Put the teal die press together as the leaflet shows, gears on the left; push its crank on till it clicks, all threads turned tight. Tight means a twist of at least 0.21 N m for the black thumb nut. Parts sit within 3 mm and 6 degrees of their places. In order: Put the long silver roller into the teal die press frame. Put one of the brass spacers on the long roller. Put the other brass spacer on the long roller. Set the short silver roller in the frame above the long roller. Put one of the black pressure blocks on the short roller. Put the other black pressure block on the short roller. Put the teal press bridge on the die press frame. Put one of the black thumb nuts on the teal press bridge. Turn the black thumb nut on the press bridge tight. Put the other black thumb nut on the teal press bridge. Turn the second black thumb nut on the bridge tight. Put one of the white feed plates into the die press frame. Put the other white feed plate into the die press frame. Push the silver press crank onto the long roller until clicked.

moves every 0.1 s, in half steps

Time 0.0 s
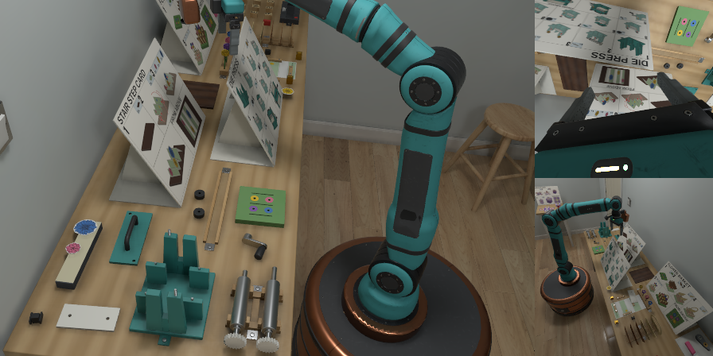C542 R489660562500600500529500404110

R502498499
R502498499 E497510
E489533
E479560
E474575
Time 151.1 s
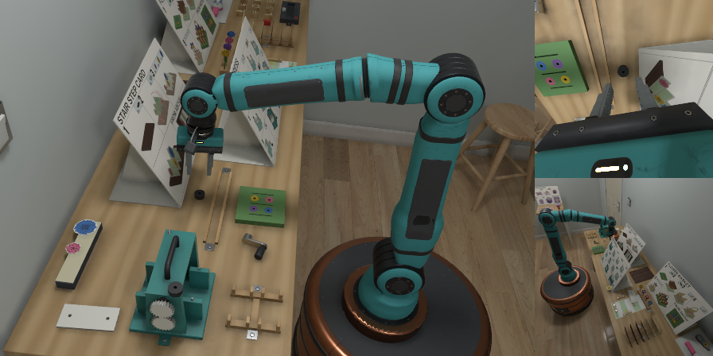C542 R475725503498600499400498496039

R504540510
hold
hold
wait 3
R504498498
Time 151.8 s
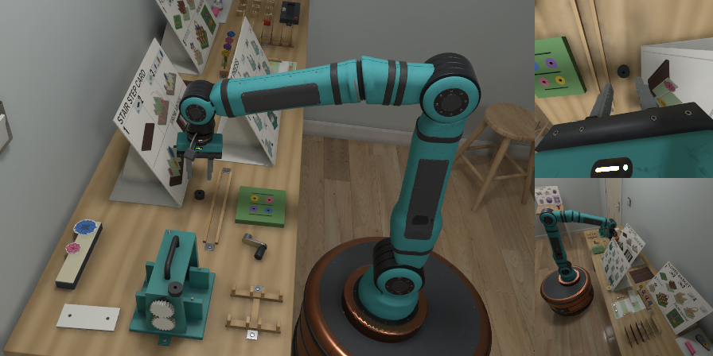C542 R475729504499600500400499496039

R504498496
hold
hold
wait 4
R502516500
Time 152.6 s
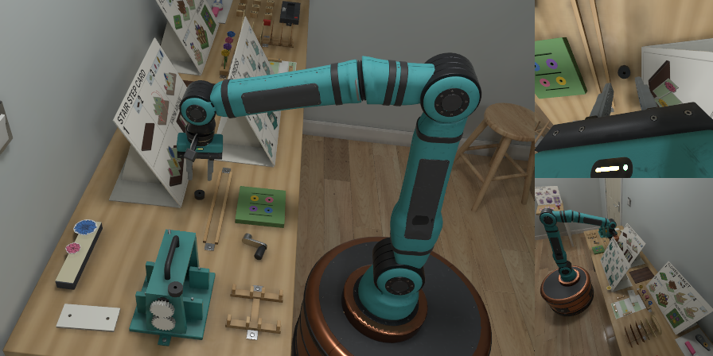C542 R475729504500600500400500496039

R502536500
R502552498500498500500
R500554498
R502550498
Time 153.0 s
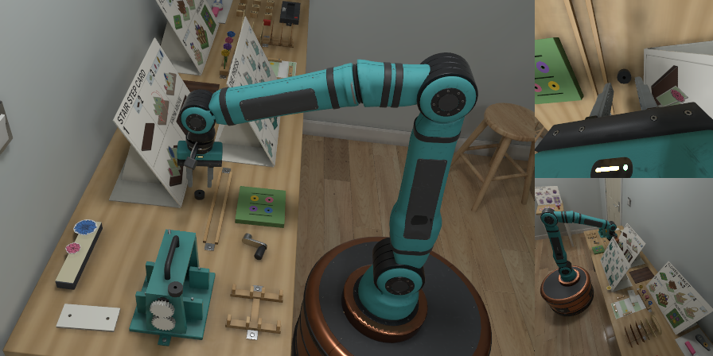C542 R475736504500600500400500495039

R502544500500500500500
R502538500
R502534498
R502522498
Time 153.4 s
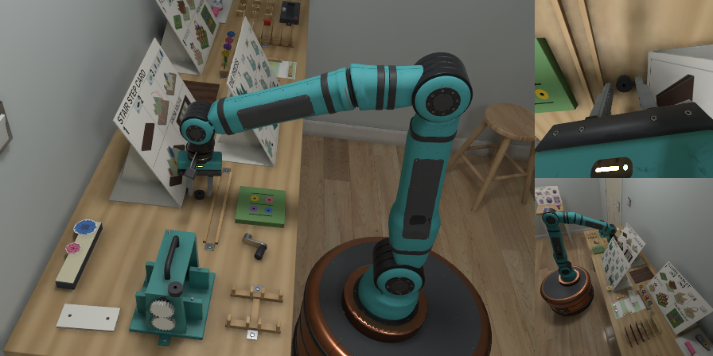C542 R475744504500600500400500495039

hold
hold
hold
R502498500500500500461
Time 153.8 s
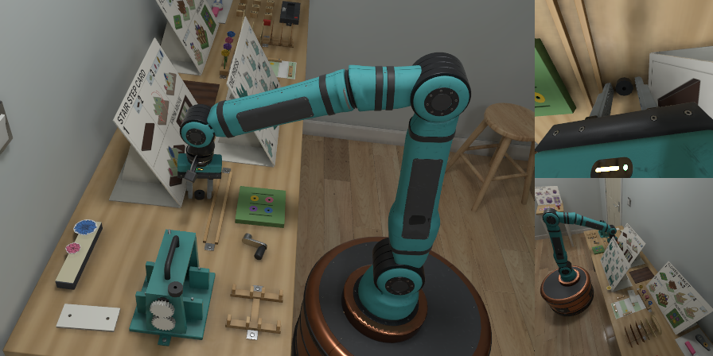C542 R475745504500600500400500495039

hold
hold
hold
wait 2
R502472498
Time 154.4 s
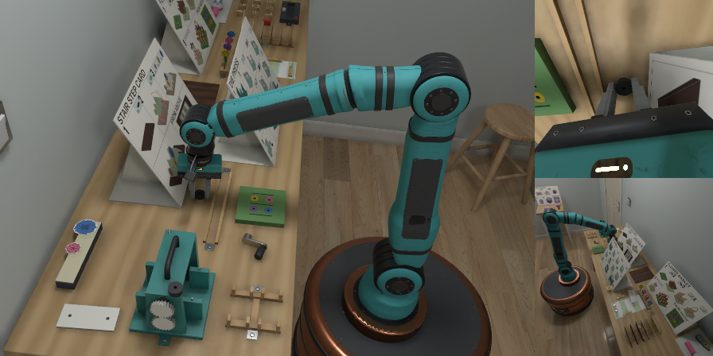C542 R475745504500600500400500495027

R502448496500498500500
R501430486500488500500
R497430474500476500500
R495444460500464500500
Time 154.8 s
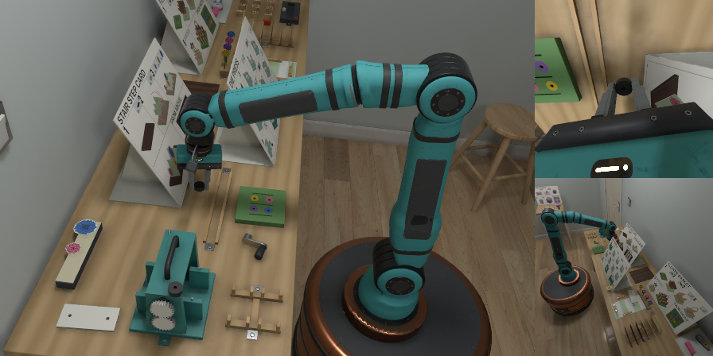C542 R475735501500600500401500487027

R493456451500456500500
R494464448500454500500
R494466447500452500500
R493466448500452500500
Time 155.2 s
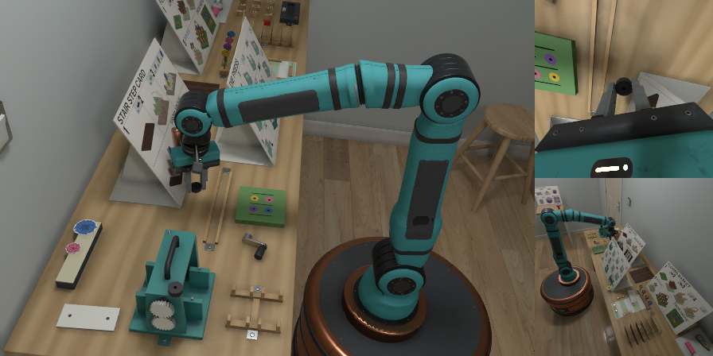C542 R473729493500600500408500460027

R494468448498452499500
R494468448497452501500
R493468448499452502500
R495468446500452500500
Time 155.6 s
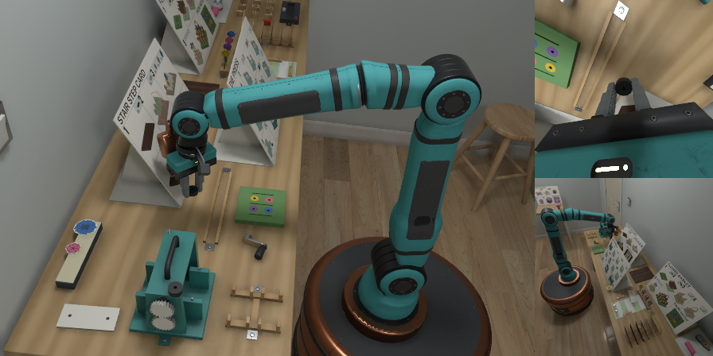C542 R472724485500600500421500439027

R493468447500452500500
R493468448500454500500
R494468448500454500500
R495468447500452500500
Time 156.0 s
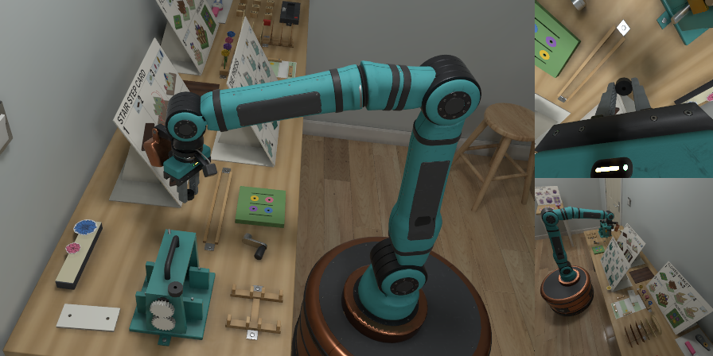C542 R470718475500600501444501417027

R494466448498452501500
R493468448498452501500
R493468449498452501500
R493468449500452500500
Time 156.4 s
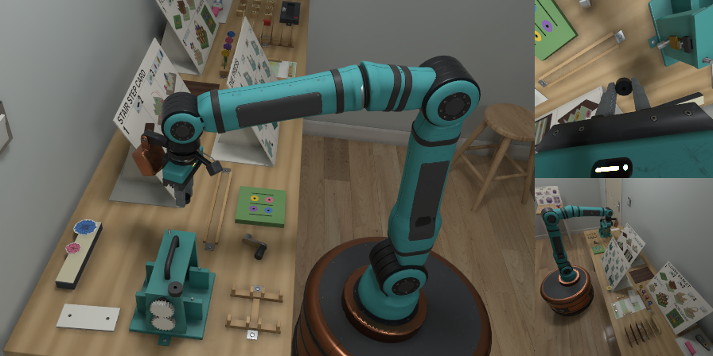C542 R469713466500600500470500405027

R492468448500452500500
R492468448500452500500
R494468448500452500500
R493468448498454500500
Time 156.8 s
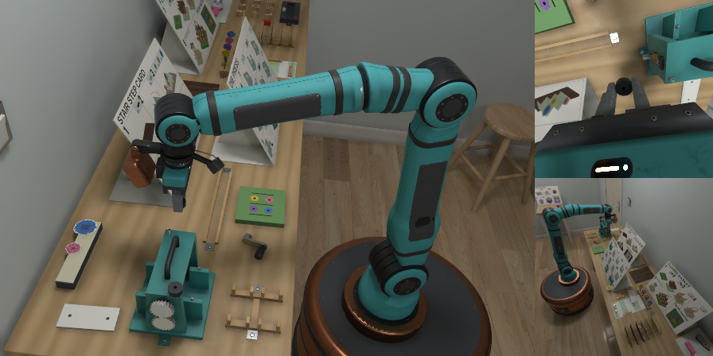C542 R467708457500600501498501400027

R495468448498454500500
R495468448500452500500
R494468447500452500500
R494468448500452500500
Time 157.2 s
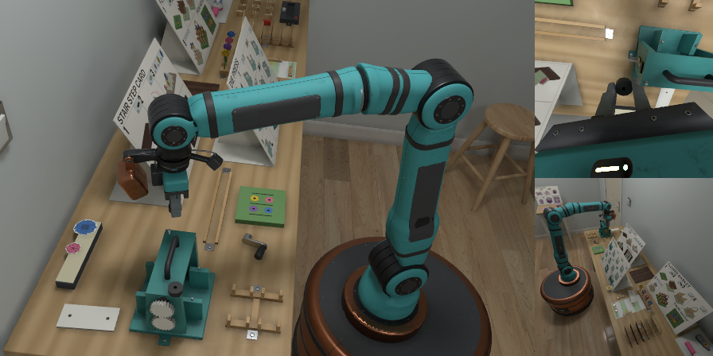C542 R466703449499600501526501403027

R493468449498452500500
R492476450500454500500
R493488452500458500500
R496514465500470500500
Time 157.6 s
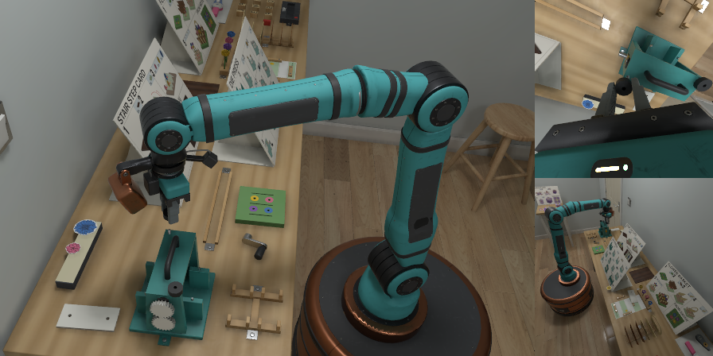C542 R464700440500600501550501414027

R499532481498482499500
R501532494
hold
hold
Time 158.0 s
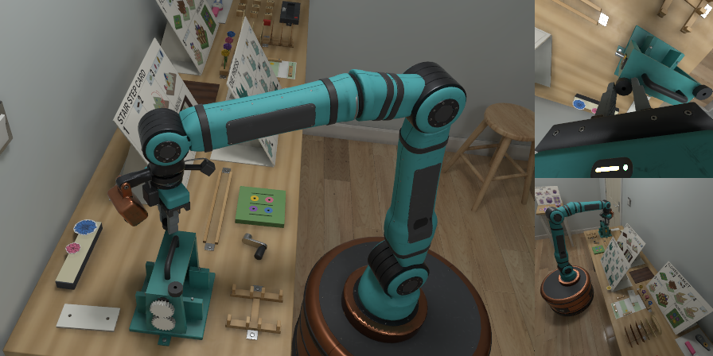C542 R464705438500600500555500416027

hold
R502498501
hold
hold
hold
hold
R502498501
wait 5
R502502501
R502506501
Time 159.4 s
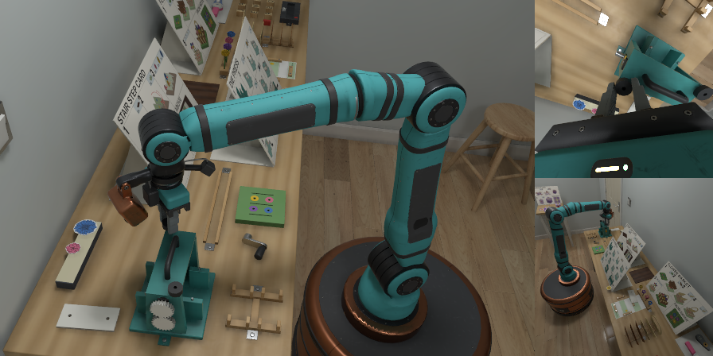C542 R464705439500600500555500416027

R502508501
R502506501
R502506501
R502506501
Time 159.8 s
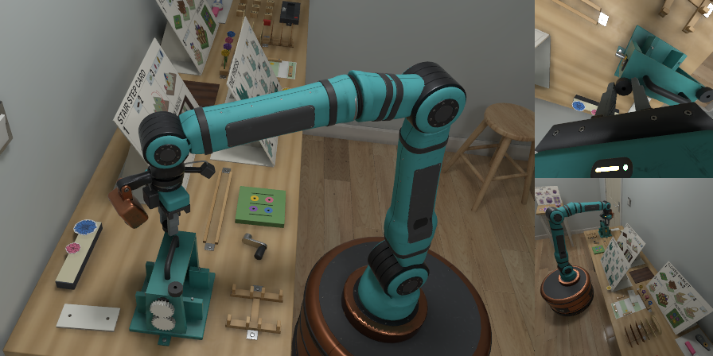C542 R464707439500600500555500416027

R502508501
R503510499
hold
hold
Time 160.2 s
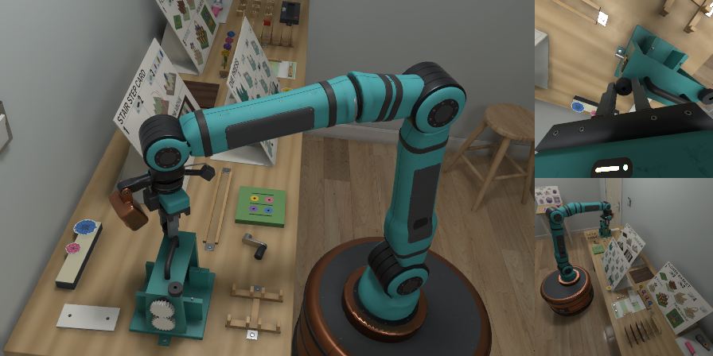C542 R464708439500600500555500416027

R502502501
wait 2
R502502501502544501500
R502502501500588500500
R502502501500622500500
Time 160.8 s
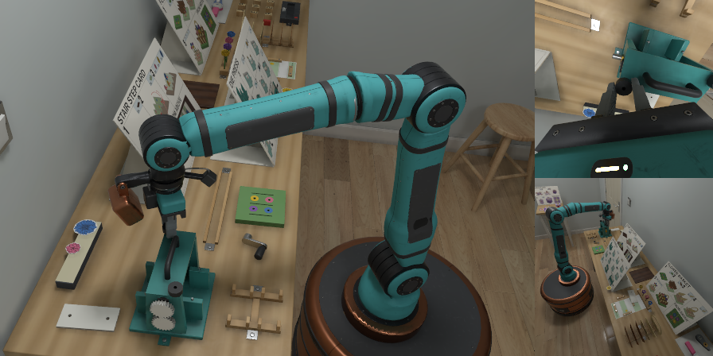C542 R464708439500600500528500404027

R502502501500632500500
R502502500500634500500
R502502500500636500500
R502502500500636500500
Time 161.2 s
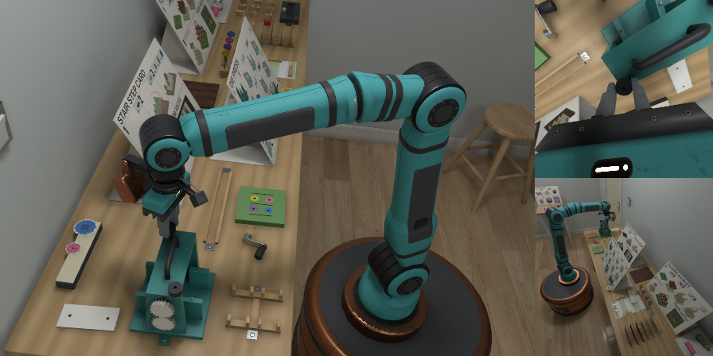C542 R464708439500600500452500412027

R503502501500636500500
R503502501500636500500
R501502501500636500500
R502502501500636500500
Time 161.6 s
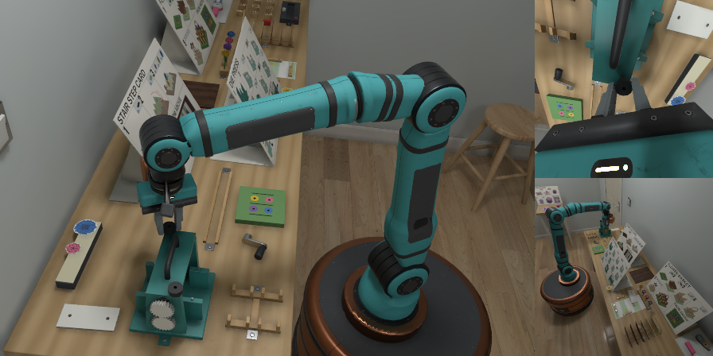C542 R464708439500600500404500473027

R502502501500634500500
R502502500500634500500
R502502500500636500500
R502502500498636500500
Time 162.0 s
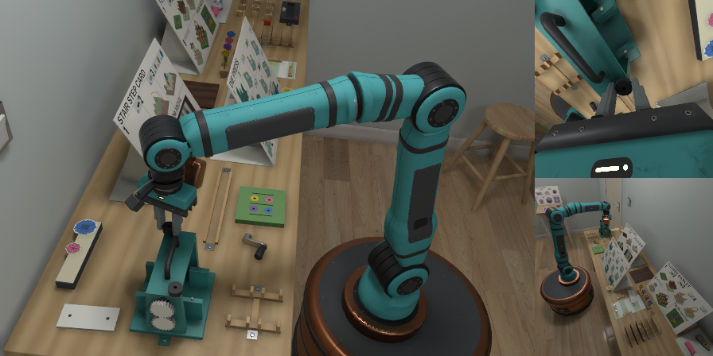C542 R464708439500600500408500540027

R503502501498628501500
R503502500498592501500
hold
R502502501500518500500
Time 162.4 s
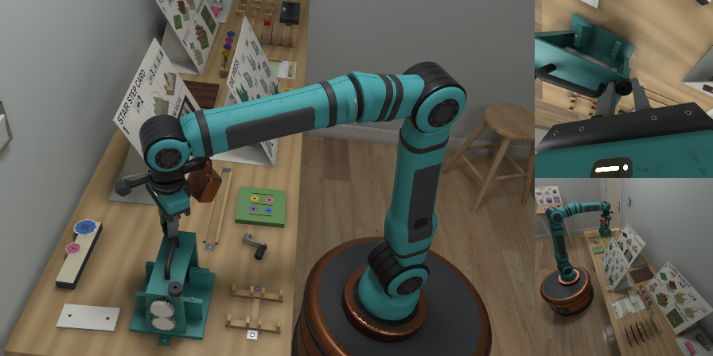C542 R464708439500600500447500585027

hold
hold
hold
R502502501500500500510
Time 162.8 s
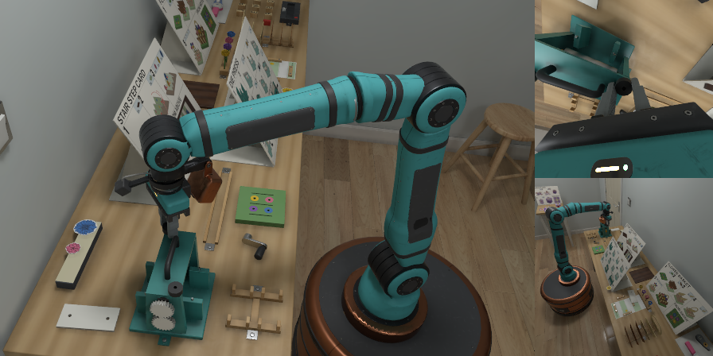C542 R464708439500600500448500585027

R502502501500500500509
hold
hold
R503496499500476500500
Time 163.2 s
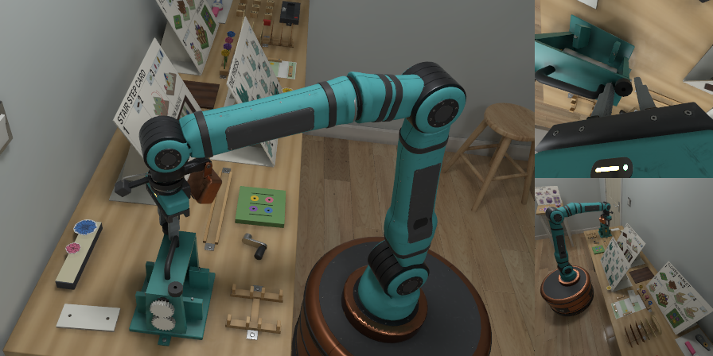C542 R464709439500600500447500585036

R503496499500432500500
R503496499500390500500
R502498501500368500500
R501498502500362500500
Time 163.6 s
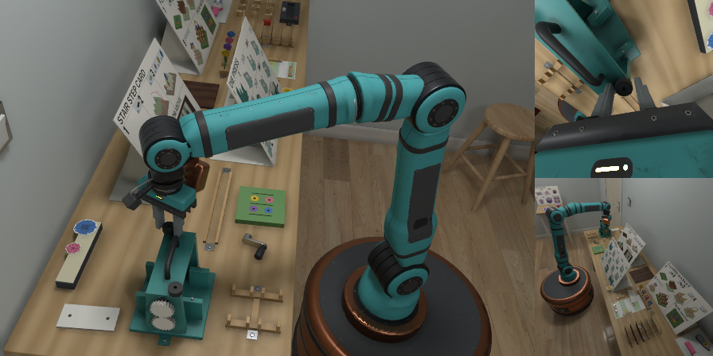C542 R464709439500600500408500539036

R501498502501362502500
R502496499501362502500
R502496500500360502500
R502496500500360500500
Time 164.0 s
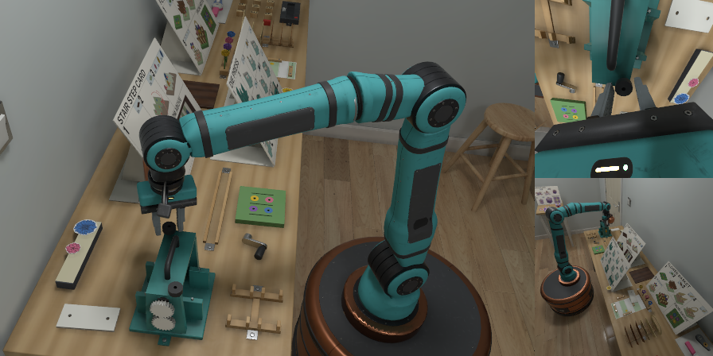C542 R464709439500600500405500469036

R502498501500360500500
R502498501502362501500
R503498500501362501500
R503498500501360502500
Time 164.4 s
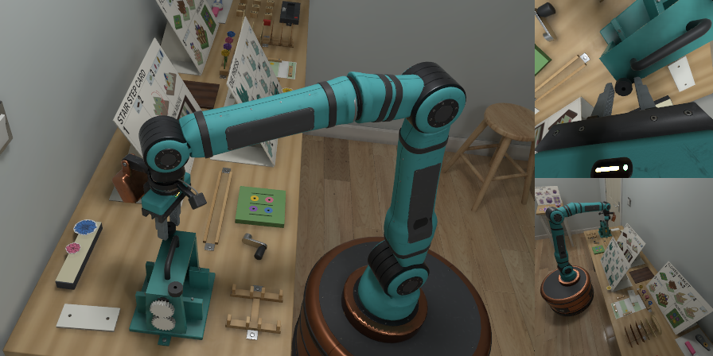C542 R464709439500600500467500406036

R503498501500360500500
R502496501500360500500
R502496502500362500500
R502496500500362500500
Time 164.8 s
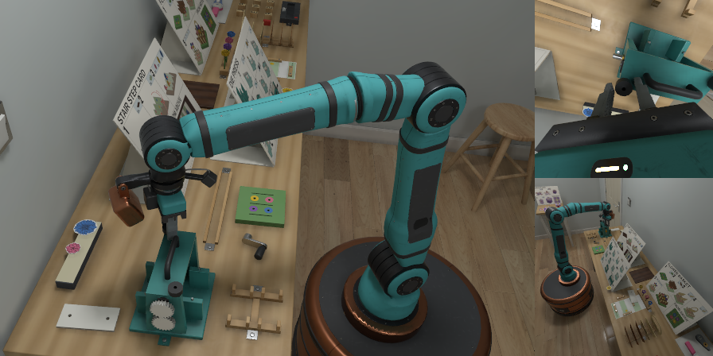C542 R464709439499600500547501412036

R502498501500360500500
R502498501500360500500
R501498501500360500500
R503498501500362500500
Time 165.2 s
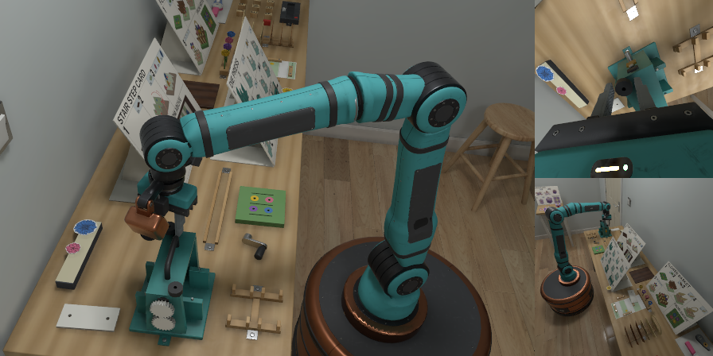C542 R464709439499600500597501475036

R502498499500362500500
R502498500502362500500
R500496500502360500500
R502496501500360500500
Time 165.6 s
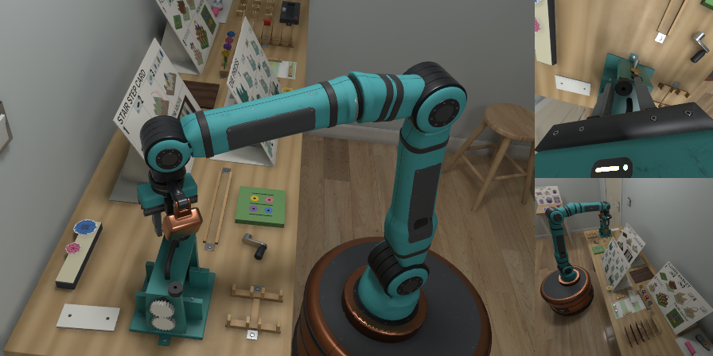C542 R464708439499600500585501553036

R502496501501360498500
R502498501501360498500
R501498502502360499500
R503498501500386500500
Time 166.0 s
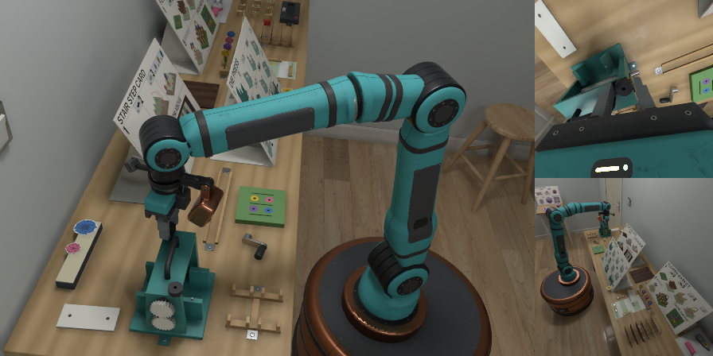C542 R464708439500600500518500598036

R502498501500430500500
R502498500
hold
hold
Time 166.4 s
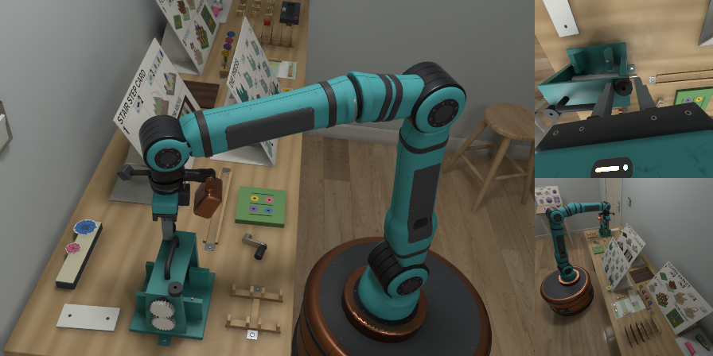C542 R464709439500600500497500600036

hold
R502496500500500500464
hold
hold
hold
